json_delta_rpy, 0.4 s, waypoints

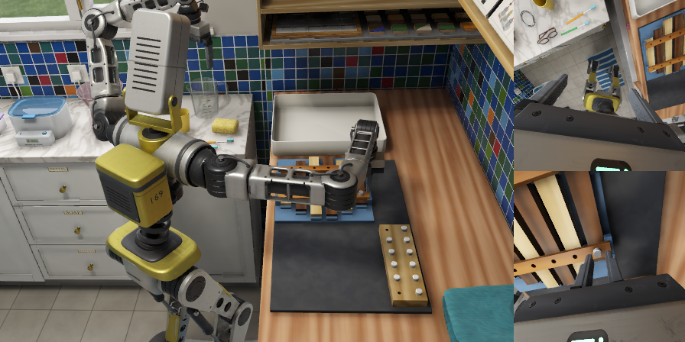R 448 -418 79, 1 0 -100, 57 -82 1, 22. L 323 111 427, 0 0 -100, 0 -100 0, 110. Base. Camera -727 -1005 1132, 61 52 -60, 62 -78 -6

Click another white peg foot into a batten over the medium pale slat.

{"right": {"position": {"x": -49.7, "y": -151.4, "z": 10.6}, "rotation": {"roll": 0.1, "pitch": 0.5, "yaw": 0.0}, "grip": 0.26}, "left": {"position": {"x": -0.1, "y": 0.0, "z": -0.1}}, "base": {"forward": -0.1, "left": 0.0, "turn_left": 0.0}}
